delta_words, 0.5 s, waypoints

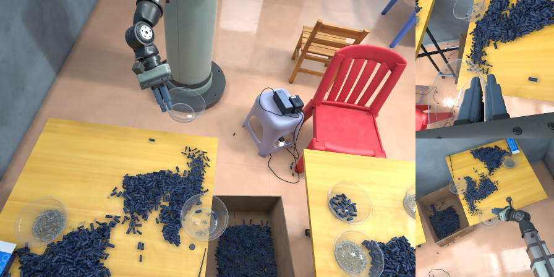R -81 687 546, 37 68 -64, -93 33 -19, 10. Camera 1377, 6 84 53, 100 -7 0

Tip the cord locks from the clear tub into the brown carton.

R left 120 down 1 near 50 tipaway 2 cw 13 tipright 9 close 1
